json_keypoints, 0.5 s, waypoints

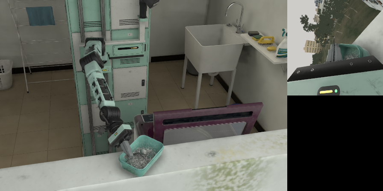R 1122 -63 1277, 92 24 -30, -11 -59 -80, 1. Camera 2019 -223 2211, -80 19 -57, 22 98 2
{"arm": {"points": [1011.7, -91.3, 1312.9, 1123.6, -56.5, 1284.9, 1121.3, -68.7, 1268.4]}}

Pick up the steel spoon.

{"arm": {"points": [1008.9, -119.6, 1303.5, 1125.5, -89.5, 1305.9, 1127.1, -100.8, 1289.5]}}
